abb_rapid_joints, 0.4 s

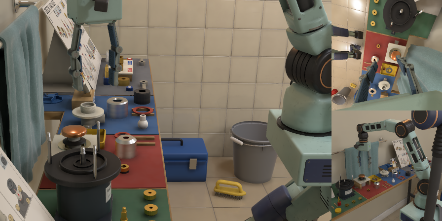R joints -22 22 -15 81 6 77 68, 533 99 209, 0 0 -100, 88 47 0, 66. Torso joints 218. Base. Camera 466 1103 521, -7 -93 -36, -100 7 3
MoveAbsJ [-22.3,22.2,-15.5,81.2,6.0,77.5,68.5], vmax, fine, tool0;
g_MoveTo 66.3;
Set_torso [218.0];
Set_base [0.0,0.0,0.0];

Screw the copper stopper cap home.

Stop;
